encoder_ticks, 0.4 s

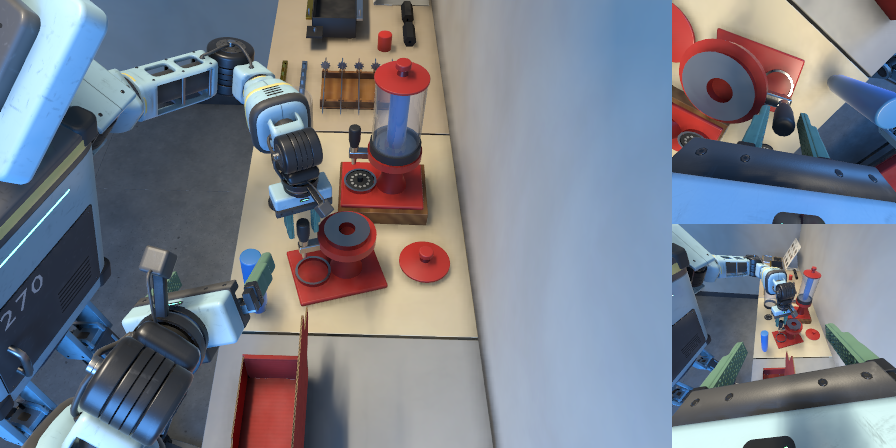R joints 92 23 -35 92 -66 84 -48, 445 -29 531, -16 89 -42, 89 31 33, 110. L joints 67 70 -57 120 -102 93 -4, 382 354 167, 1 -1 -100, -76 -65 0, 40. Torso joints 489. Base. Camera 713 -379 1106, -22 62 -76, 94 34 1
3100,2313,1652,3091,1302,3007,1501,110,2810,2846,1400,3415,892,3108,2006,40,489,0,0,2048

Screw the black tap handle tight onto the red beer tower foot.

3098,2313,1652,3091,1302,3007,1500,110,2799,2842,1412,3415,888,3113,2586,40,489,0,0,2048
